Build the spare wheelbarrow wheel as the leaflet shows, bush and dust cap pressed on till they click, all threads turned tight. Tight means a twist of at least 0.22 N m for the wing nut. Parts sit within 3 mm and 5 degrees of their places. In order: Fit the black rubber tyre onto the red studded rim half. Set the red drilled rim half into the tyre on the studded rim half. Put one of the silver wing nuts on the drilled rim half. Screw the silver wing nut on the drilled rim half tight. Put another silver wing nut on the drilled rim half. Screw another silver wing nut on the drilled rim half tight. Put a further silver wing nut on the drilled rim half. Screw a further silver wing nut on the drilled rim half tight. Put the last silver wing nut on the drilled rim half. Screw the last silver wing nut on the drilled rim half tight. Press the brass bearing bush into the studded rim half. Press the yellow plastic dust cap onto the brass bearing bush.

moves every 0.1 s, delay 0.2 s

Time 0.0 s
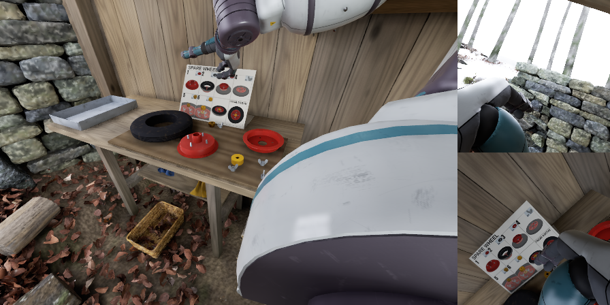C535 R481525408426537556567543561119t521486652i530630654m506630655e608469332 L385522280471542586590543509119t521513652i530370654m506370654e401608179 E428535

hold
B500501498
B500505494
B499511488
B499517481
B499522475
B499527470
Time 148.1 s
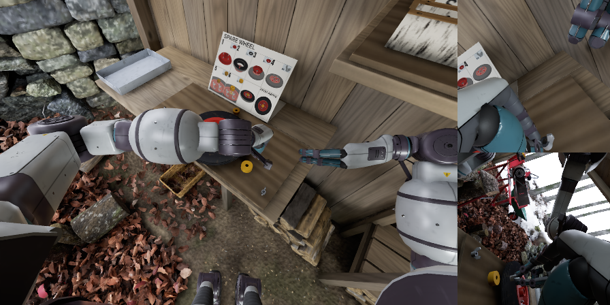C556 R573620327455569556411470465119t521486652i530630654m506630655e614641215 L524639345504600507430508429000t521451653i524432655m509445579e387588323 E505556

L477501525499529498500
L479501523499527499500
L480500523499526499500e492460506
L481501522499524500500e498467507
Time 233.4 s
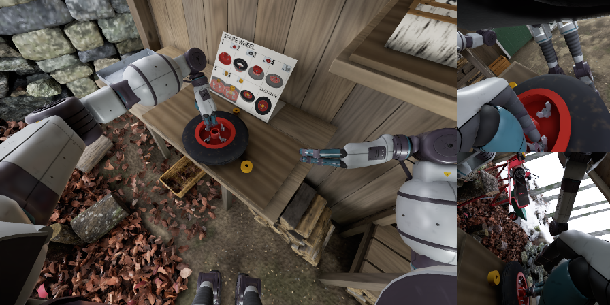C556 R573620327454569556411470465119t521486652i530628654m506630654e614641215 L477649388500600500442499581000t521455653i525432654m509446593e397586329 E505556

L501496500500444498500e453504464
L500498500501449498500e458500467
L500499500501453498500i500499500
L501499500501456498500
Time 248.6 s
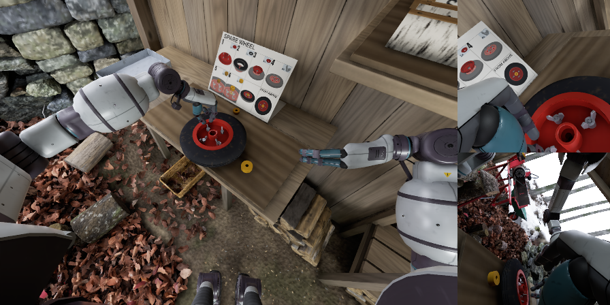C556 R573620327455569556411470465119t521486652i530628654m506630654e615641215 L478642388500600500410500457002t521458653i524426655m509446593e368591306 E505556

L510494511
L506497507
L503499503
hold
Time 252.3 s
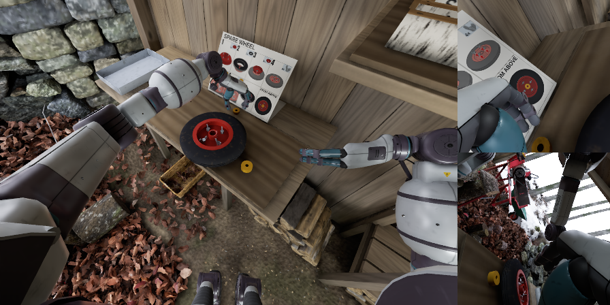C556 R573620327455569556411470465119t521486652i530628654m506630654e614641215 L510655422500600500402500480056t521480653i533404654m509404654e416595332 E505556

L500507501t500495500i500504500m500505500
L501512500t500495500i500504500
L501514500t500499500i501500500m500501500
L501512500t501490499i500504500m500504499
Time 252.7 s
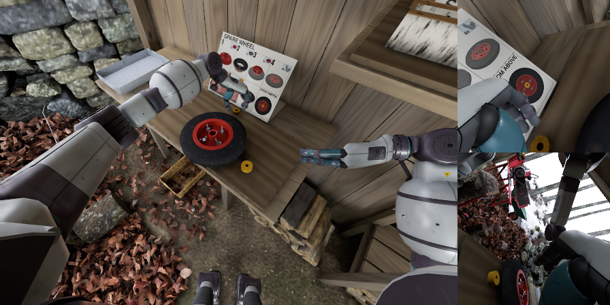C556 R573620327455569556411470465119t521486652i530628654m506630654e614641215 L510657423500600500402500480051t521478653i533407654m509407654e417596332 E505556

L501508501t500499500i500501500m500501500
Lt500497500i500502500m500502500
L500501500t499503500m500499500
Le497497501
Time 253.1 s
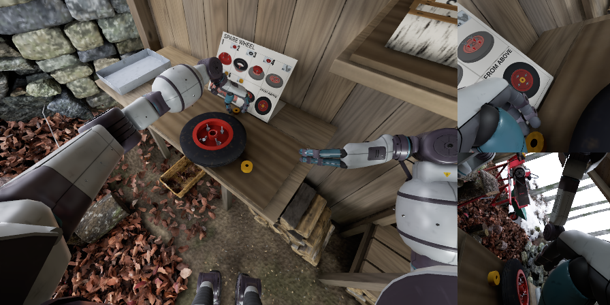C556 R573620327455569556411470465119t521486652i530628654m506630654e614641215 L511662423500600500402500480043t522473653i534409654m509410654e419598332 E505556

hold
hold
Lt500499500i500501500m500501500
Lt500496500i500504500m500504500
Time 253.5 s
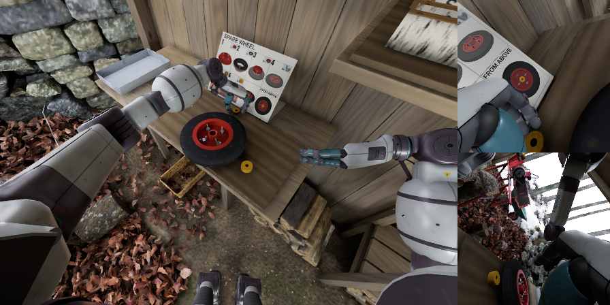C556 R573620327455569556411470465119t521486652i530628654m506630654e614641215 L511662423500600500402500480045t521474653i534409654m509409654e418597332 E505556

hold
Lt500496500i500504500m500504500
Lt500497500i500504500m500504500
Lt500497500i500504500m500504500
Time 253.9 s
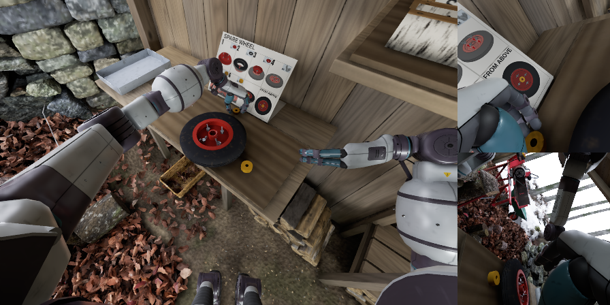C556 R573620327455569556411470465119t521486652i530628654m506630654e614641215 L511662423500600500402500480037t521471653i534414654m509413654e418597332 E505556

Lt500497500i500504500m500504500
Lt500501500i500504500m500504500
Li500504500m500504500
Lt500499500i499500500m500499500
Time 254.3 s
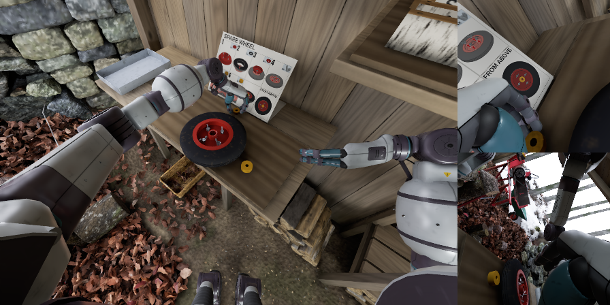C556 R573620327455569556411470465119t521486652i530628654m506630654e614641215 L511662423500600500402500480031t521469653i534418655m509418654e418597332 E505556

Lt501487498i499503499m500502499
Lt502477495i499508498m500508497
Lt503472491i499513496m499512495
L500497500t502475492
L500493500t502474492i498515496m499514495
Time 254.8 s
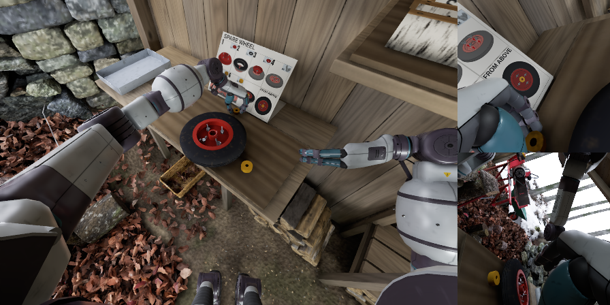C556 R573620327455569556411470465119t521486652i530628654m506630654e614641215 L511662423500600500402500480027t522466653i533419655m509419654e418597332 E505556

L500483500
L500474500
L499463499
L498459496500498500500
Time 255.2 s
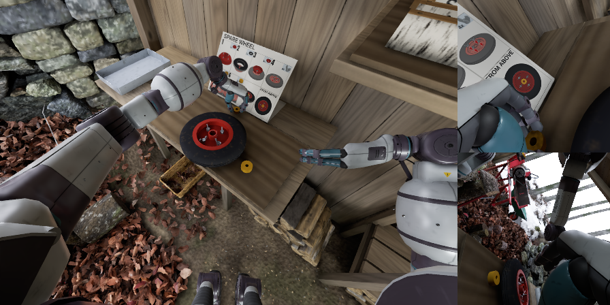C556 R573620327455569556411470465119t521486652i530628654m506630654e614641215 L511659422500600500402500480025t522465653i534420655m508419654e417596332 E505556

L495461491500494500500
L491469484499490500500e469491493
L484480475499484500500
L480489467500478499500
